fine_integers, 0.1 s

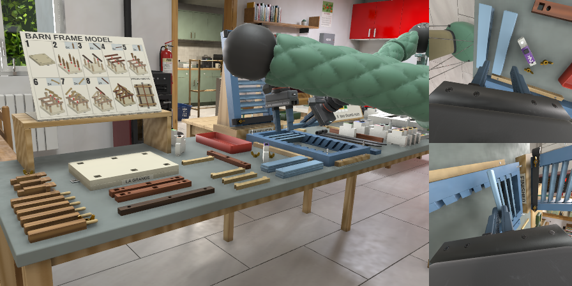R 746 60 118, 77 1 -64, 64 1 77, 7. L 667 262 133, -22 0 -98, 98 1 -22, 46. Base. Camera -177 1186 364, 78 -58 -23, -59 -80 3
74611,6037,11840,16913,17109,8049,698,66669,26188,13340,-20961,-21113,2380,4599,0,0,0

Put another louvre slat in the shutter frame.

75719,4856,11209,17788,17941,7157,0,62623,29284,12294,-21505,-21645,1488,4599,-3,-10,1
